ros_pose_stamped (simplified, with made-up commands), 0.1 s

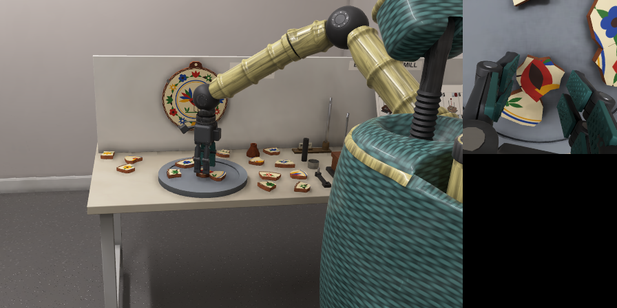R 843 -13 51, 0 0 -100, 67 -74 0, 56. Base. Camera -505 822 711, 76 -53 -36, -56 -83 4
pose: {position: {x: 0.8429, y: -0.0128, z: 0.0507}, orientation: {x: 0.934, y: 0.358, z: 0.000, w: 0.001}}
gripper: {position: 0.0564}
base: {forward: 0.0000, left: 0.0000, turn_left: 0.000}

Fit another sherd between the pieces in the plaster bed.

pose: {position: {x: 0.8287, y: -0.0408, z: 0.0604}, orientation: {x: 0.969, y: 0.246, z: 0.000, w: 0.001}}
